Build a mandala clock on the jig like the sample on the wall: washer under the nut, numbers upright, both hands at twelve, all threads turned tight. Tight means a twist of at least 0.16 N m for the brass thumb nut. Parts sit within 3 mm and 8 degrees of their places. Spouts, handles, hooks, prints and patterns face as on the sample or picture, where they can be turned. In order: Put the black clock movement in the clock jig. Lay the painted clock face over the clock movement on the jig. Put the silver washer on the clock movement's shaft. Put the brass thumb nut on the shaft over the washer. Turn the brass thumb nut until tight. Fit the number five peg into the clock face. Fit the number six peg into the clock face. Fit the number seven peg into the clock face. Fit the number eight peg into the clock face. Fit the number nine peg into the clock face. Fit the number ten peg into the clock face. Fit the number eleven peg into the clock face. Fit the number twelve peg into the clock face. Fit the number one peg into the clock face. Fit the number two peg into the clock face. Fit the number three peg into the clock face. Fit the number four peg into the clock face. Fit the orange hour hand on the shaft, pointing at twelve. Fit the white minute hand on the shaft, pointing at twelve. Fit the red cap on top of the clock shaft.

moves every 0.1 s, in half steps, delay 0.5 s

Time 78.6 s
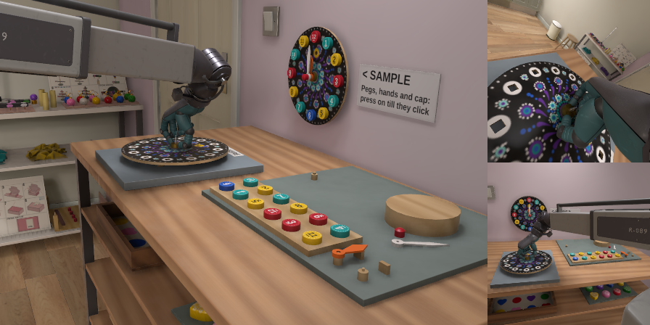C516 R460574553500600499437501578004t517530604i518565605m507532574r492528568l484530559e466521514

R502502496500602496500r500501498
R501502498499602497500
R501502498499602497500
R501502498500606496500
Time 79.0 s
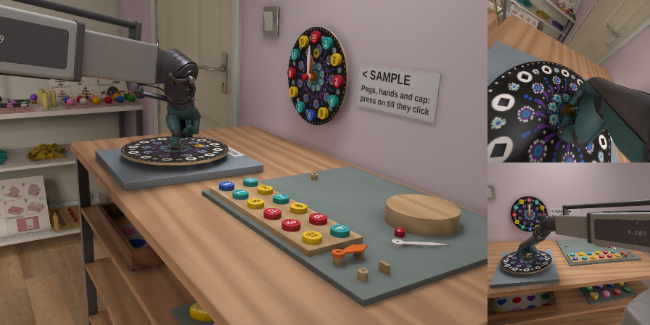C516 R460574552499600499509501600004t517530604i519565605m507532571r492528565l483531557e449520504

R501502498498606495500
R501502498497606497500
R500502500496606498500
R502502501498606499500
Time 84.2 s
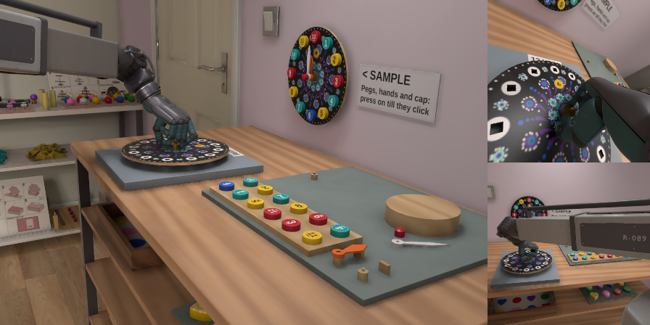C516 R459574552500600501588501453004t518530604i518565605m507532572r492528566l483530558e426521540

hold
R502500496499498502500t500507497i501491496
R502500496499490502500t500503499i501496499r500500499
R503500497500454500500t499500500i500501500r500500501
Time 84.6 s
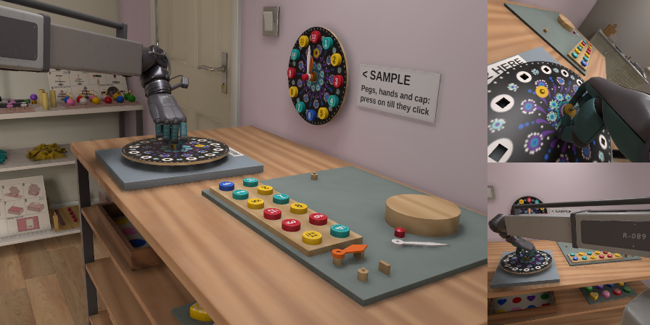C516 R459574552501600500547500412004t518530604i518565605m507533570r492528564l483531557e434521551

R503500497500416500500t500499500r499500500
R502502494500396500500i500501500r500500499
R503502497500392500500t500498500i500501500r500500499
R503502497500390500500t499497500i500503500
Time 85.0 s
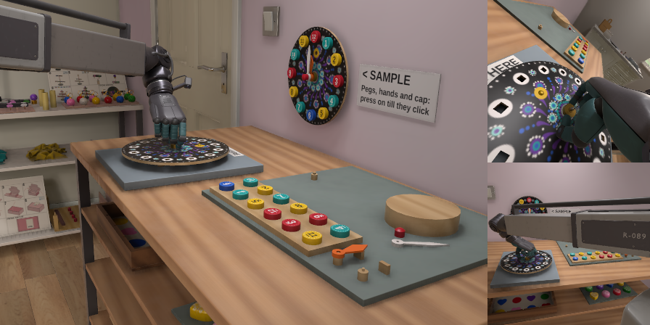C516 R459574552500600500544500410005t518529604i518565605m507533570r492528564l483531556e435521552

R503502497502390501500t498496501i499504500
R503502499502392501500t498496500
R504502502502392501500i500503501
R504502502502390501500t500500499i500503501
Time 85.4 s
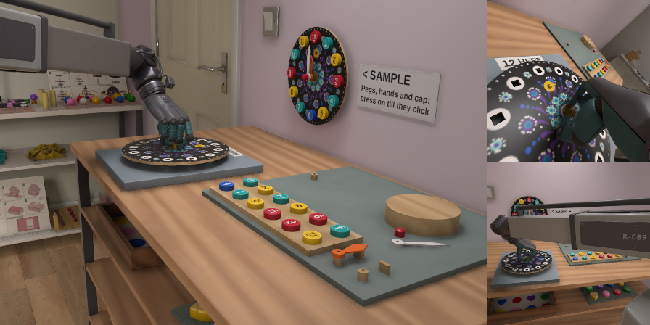C516 R459574552500600500582500443006t519528604i518566605m507533570r492528565l483531556e427521541

R504502502504390502500t501502500
R504502502504394502500
R504502502502396501500
R503502503501394503500i500501502
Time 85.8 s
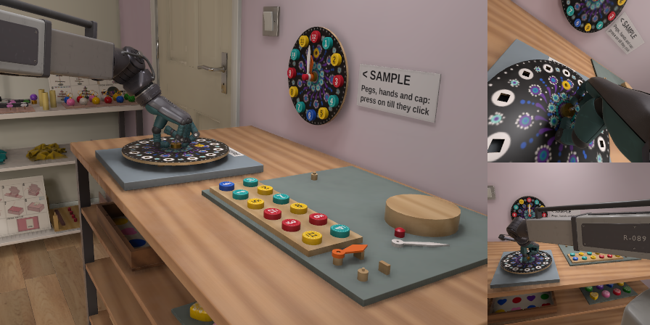C516 R460574552500600499598501517012t517524604i517569604m507533570r493528564l483531556e425521520

R503500503503392503500i500500502
R503500503503392503500
R501502503503396503500t500501500i500500501m499504517r499503513l499501513
R501502503501422503500t499505500i500496500l499501514
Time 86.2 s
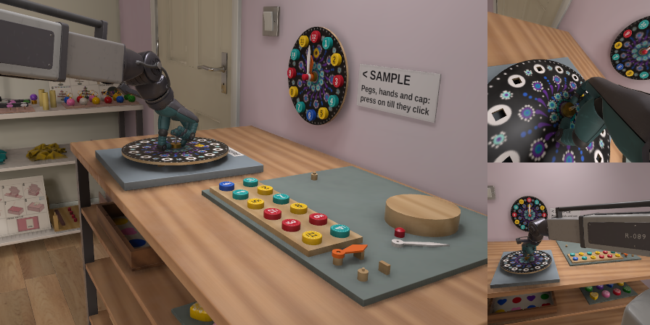C516 R460574552500600499557501582012t518525604i517571605m507533570r493528564l483531556e436520506

R502500501501456503500t500505500i501495499r499503511
R503500499499488502500t500504500i501495499
R503500499500512500500t500499500i500499500l500501502
R501500498500550500500t500501498i500497498m500499499r500499499l500501500
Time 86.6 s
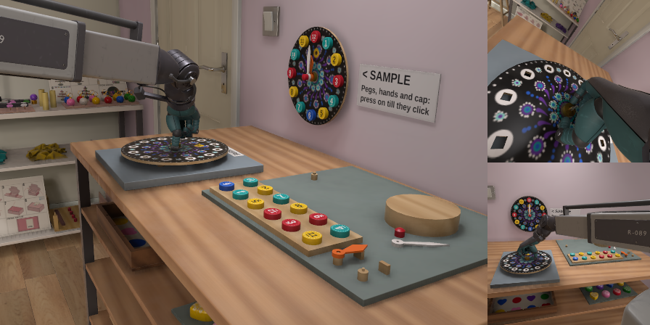C516 R460574552501600499485501599011t518525604i517570606m507533570r493528564l483531556e454520505

R502502496500586500500t500505497i501493496m500498496r500499496l501500497
R502502494498604499500t501508497i502491496
R502500496499608497500i501492497m500498496r500499496l502499496
R502500496499606497500t501509497i501491497m501498496r500499496l501499496
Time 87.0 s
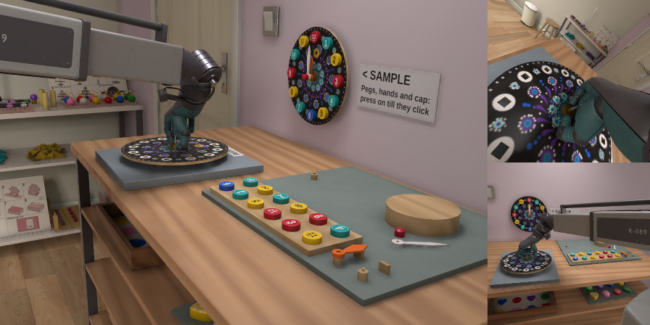C516 R460574553500600500451500587008t518529604i518567605m506536586r492532578l482532570e462521510

R502500496501604498500m501499496r500499496
R502502496501606498500m500499496r500499496l501499496
R501502498500608496500i502491496m500499496r500499496l501500496
R501502498498608495500m500499496r500499496l501500496
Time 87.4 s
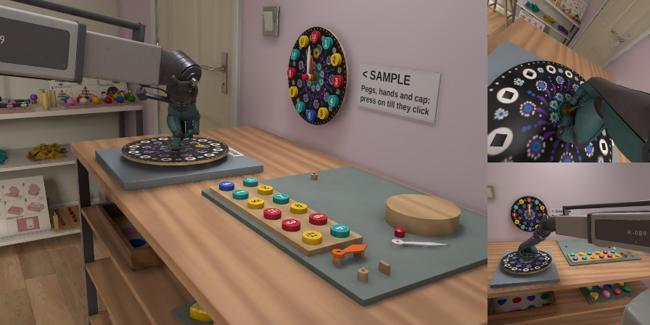C516 R460575552499600499502501600006t517529603i518565604m506535584r492531576l482532567e450521504

R501502498497608497500m500499496r500499496
R501502498499610497500m500499496r500499496l500500497
R503500499499610497500
R503500499496608498500m500500497r500500496
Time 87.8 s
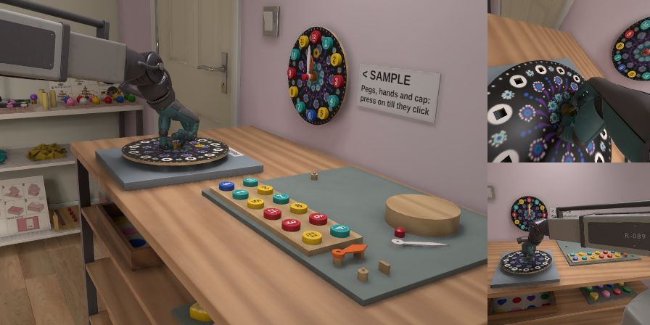C516 R460574552498600500571501571005t518530604i518565604m507533579r492530572l483531563e433520507

R502502501496608500500
R500502500497610501500
R501500498498606499500m500501498r500501498
R503500499496574500500
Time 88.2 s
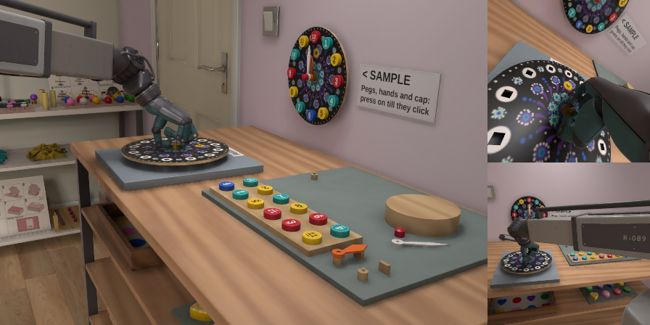C516 R459574552499600501600501500004t518530604i519565604m507532574r492528568l484531558e424521524

hold
hold
hold
Rt502508497i501492497
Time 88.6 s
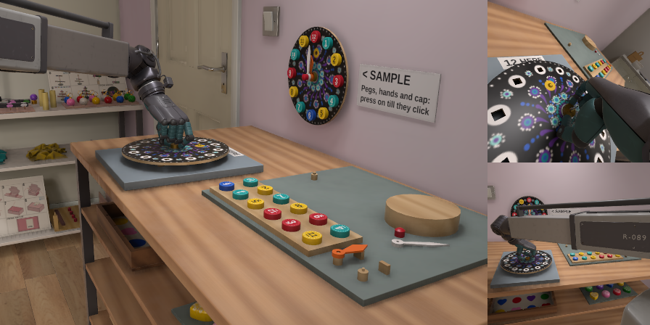C516 R459574552500600501571501429004t517530604i519565605m507532571r492528565l483531557e429521545

R502500496500490500500t501503499i500497499
R503500497500456500500t500499500i500501500r500499500
R504502495499418502500r500499500
R504502495499398502500t499499500i500501500r500500499
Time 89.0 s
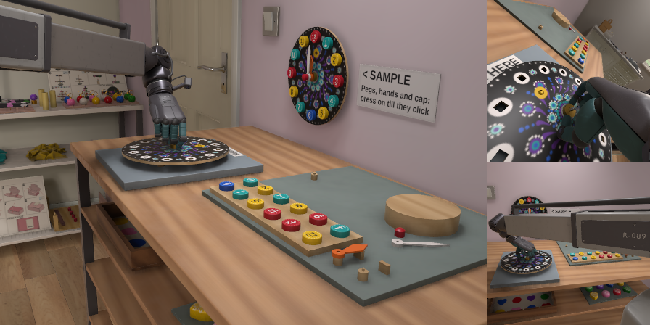C516 R459574552500600500545500410005t517530604i519565605m507533570r492529564l483531557e435522552

R502502496500394500500t499499500i500501500r500501500
R503502497500394500500t499497500i500503500
R503502497502394501500t499496500i500504500
R503502499502394501500t499497500
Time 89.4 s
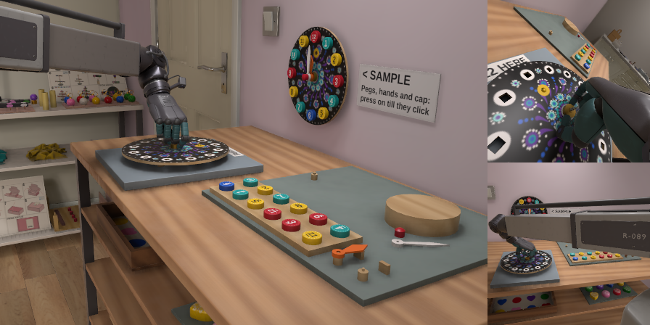C516 R459574552500600500562500422006t518529604i518566605m507533570r493529565l483531557e432521549

R503502499502394501500t499498500r500500499
R504502500502394501500t499500500i500502501
R504502502502392501500t500501500
R504502502502396501500
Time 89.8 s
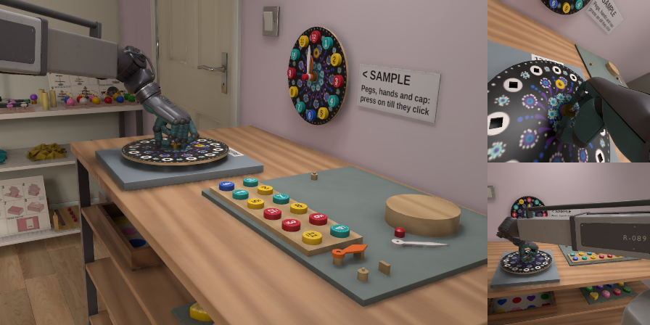C516 R460574552500600500600500495010t517526604i519568604m507533570r493529565l483531557e424521526

R504502502501398503500i500501501
R504502502501396503500
R503502503503394503500i500500501
R501502503503394503500
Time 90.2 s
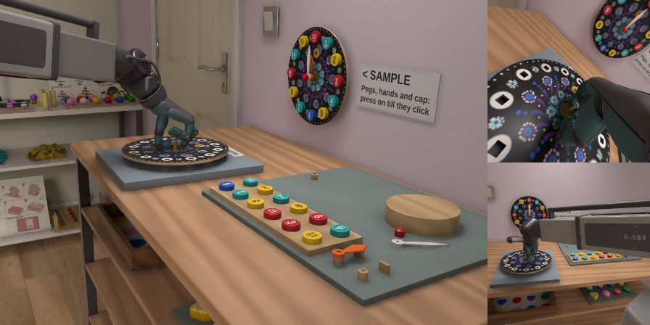C516 R460574552500600499581501559012t516524604i518570604m507533570r493529565l483531557e428520512

R501500503503392503500i500500502
R501500503501392503500
R503500503501392503500
R502502501501394503500
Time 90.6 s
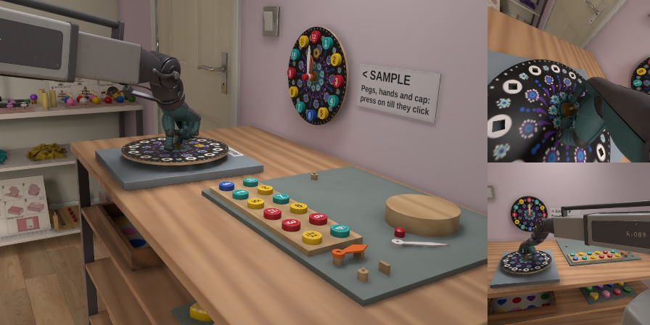C516 R460574552501600499520501598012t517525604i518570604m507533570r493529565l483531557e443520504

R502502501501394503500
R500502500499394502500
R502502501499396502500t501501500i499499500m499504517r499502513l499501513
R503502499499424502500t501505500i500495499l499502514
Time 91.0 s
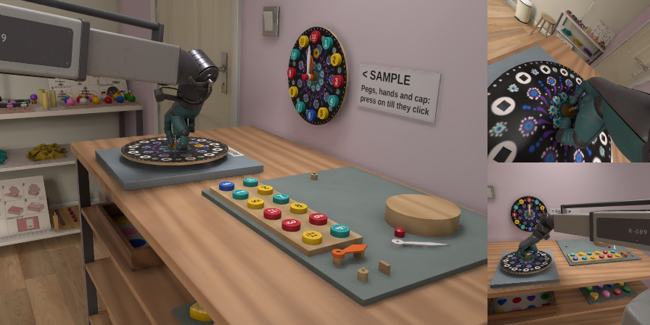C516 R460574553501600500439501579011t517525604i518570605m507533570r493529565l483531557e465521513

R503500499499458502500
R503500497497490501500t500504500
R503500499500512500500i499500500
R503500499500550500500t500504498i501493497m500499499r500500499l501500500
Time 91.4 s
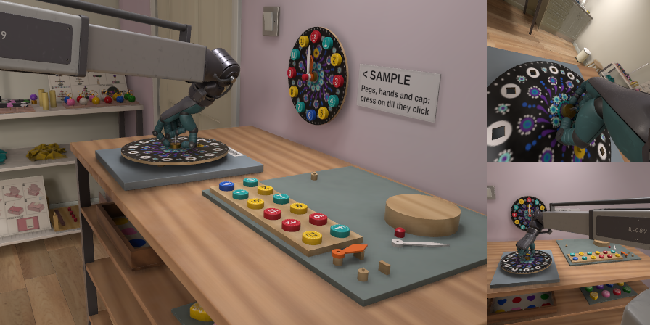C516 R460574553501600501403501525011t517525604i518569605m507533570r493529565l483531557e472521527

R502500496500586500500t501511495i502486493m501498496r500499496l501499497
R502500496500604500500t502518491i504479488l501499496
R501500498500608500500t503518491i504481488m500498496r500499496l502499496
R501500498500610500500t503521490i504480488m500498496r500499496l502499496
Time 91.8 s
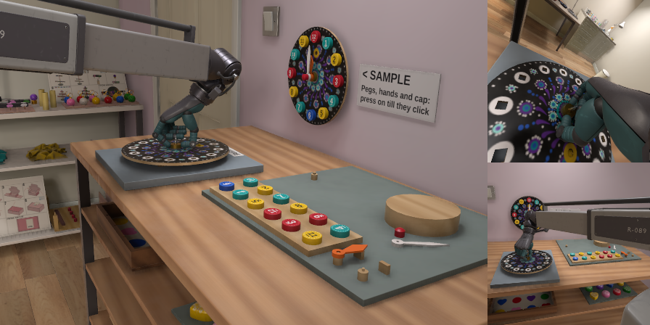C516 R460574553500600500400500501007t517529604i518567605m506536586r492531578l482532570e474522536

R502502496501610498500m500498496r500499496l501500496
R502502496501610498500m500499496r500499496l501499496
R502502496501608498500t504520489m500499496r500499496l501499496
R499504497501608498500m500499496r500499496l501500496
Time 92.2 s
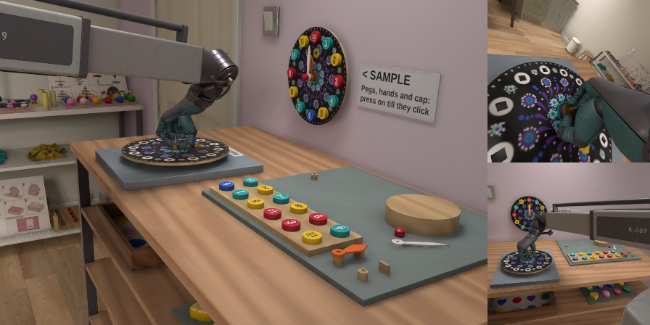C516 R460575553500600499418501558005t517530604i519565604m507535583r492530575l482532567e471521523

R499504497502606496500m500499496r500499496l500500497
R499504497502602496500m500499496r500499496
R501504498502600496500
R501504498499602497500m500500497r500500497l500501499
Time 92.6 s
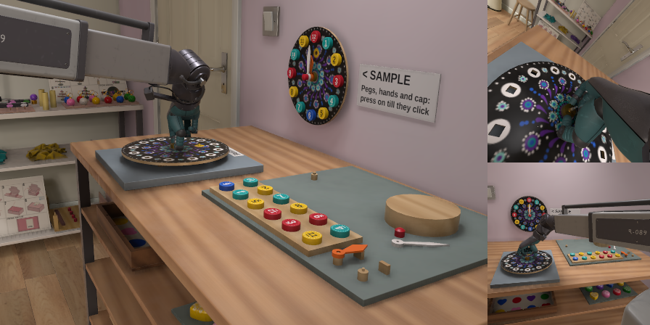C516 R460574552499600498495502600004t516530604i519564605m507532578r492529571l484530561e452520505

R501504498499606497500
R501502498500582496500
R503502499500542496500t505520489m500501498r499501498
hold
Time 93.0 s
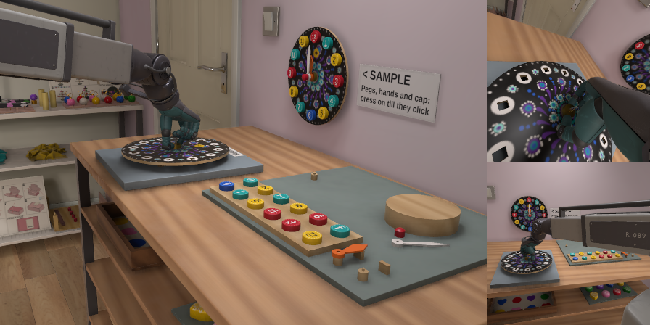C516 R460574552499600500564501577003t517530604i519564605m507531573r492528567l483530558e434520507

hold
hold
R503504499500538500500
R503502499500572500500
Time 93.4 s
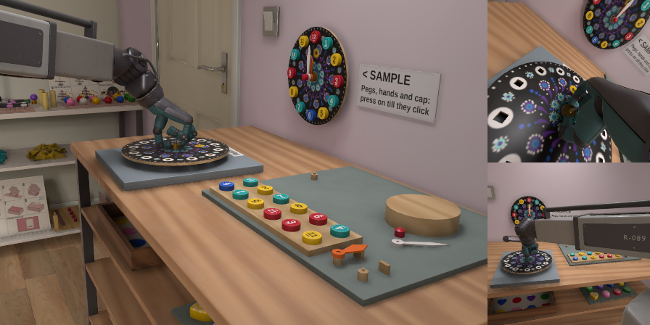C516 R459574552500600500594500533003t515530604i519565605m507532571r492528565l483531557e426520516

R502502501498558499500
hold
hold
Rt508521489r500500498
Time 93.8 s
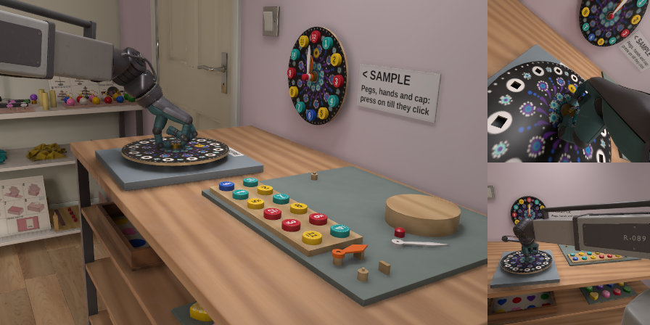C516 R459574552500600500596500529004t516530604i519565605m507532570r492529565l483531557e425521517

hold
hold
R503502499500540500500
R503502499498574499500
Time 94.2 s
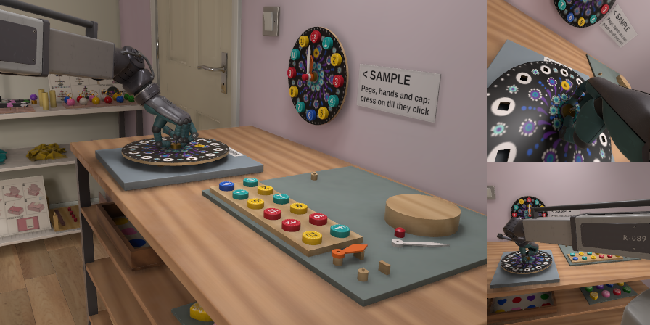C516 R459574552500600500600500497004t514530604i519565605m507532570r492529565l483531557e424521526

R502502501499558497500t509521488
hold
Rt511521488i502481489
hold
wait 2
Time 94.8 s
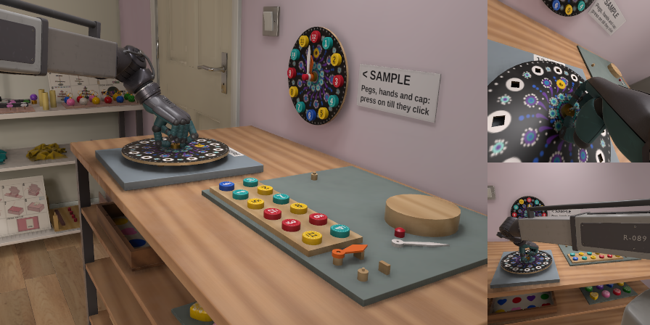C516 R459574552499600500596501472004t513530604i519564605m507532570r492529564l483531557e424521532

Rt508516492i500485491
Rt503505498i499495498r500500499
Rt500499500i501500500r500500501
Ri502501500r499500500
Rt501498500i501501500r500500499
Rt501498500i500501500r500500499
